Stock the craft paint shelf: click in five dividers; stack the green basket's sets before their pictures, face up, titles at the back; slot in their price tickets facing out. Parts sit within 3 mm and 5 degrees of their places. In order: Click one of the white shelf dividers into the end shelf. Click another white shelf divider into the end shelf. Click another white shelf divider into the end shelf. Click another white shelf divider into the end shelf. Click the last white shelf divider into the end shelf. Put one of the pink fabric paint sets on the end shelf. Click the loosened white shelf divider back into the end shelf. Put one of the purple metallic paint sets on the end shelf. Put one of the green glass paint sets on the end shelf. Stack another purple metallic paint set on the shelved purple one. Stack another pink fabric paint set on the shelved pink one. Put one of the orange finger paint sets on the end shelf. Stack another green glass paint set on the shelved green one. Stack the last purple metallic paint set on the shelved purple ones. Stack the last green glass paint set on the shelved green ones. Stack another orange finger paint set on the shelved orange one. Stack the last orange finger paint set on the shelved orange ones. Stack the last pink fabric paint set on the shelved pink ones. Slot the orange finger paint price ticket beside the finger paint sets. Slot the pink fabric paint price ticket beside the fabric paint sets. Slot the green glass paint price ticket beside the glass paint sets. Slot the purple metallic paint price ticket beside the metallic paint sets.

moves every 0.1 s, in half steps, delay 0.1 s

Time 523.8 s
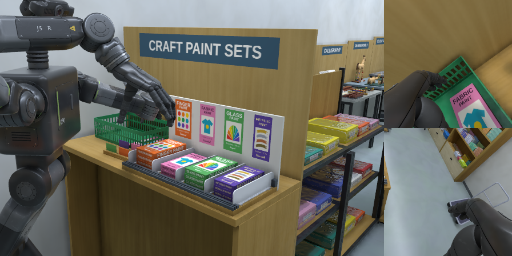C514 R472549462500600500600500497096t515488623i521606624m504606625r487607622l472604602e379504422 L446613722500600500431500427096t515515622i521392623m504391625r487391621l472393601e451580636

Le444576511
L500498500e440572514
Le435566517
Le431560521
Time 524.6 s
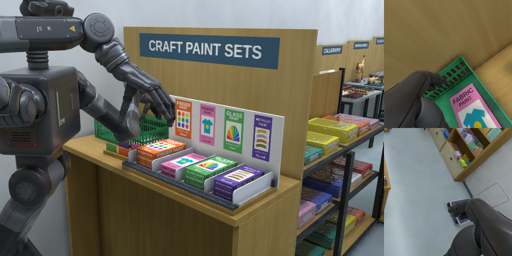C514 R471549462500600500600500497096t515488623i521606624m504606625r487607622l472604602e379505422 L446613722500600500431500427096t515515622i521392623m504391625r487391621l472393601e426607643

Le430524525
L500498498
hold
hold
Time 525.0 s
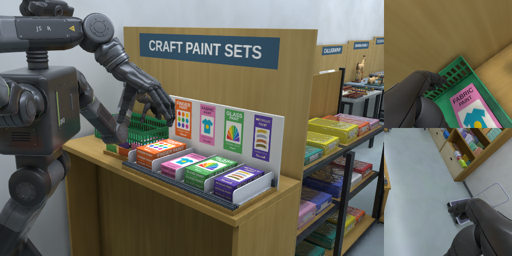C514 R471549462500600500600500497096t515488623i521606624m504606625r487607622l472604602e379505422 L445613722500600500431500427096t515515622i521392623m504391625r487391621l472393601e413611647

hold
hold
L498494498500502500500t500501499i500499499m500499499r500499499l500499499
L493488493500506500500
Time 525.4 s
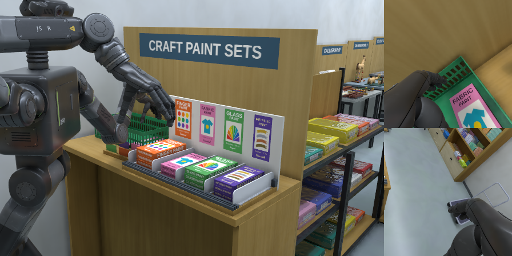C514 R471549462500600500600500497096t515488623i521606624m504606625r487607622l472604602e379505422 L446613722500600500431500427096t515515622i521392623m504391625r487391621l472393601e413611647

L478484481502520502500
L466486467504534503500
L461492462506552503500
L466500465505564505500
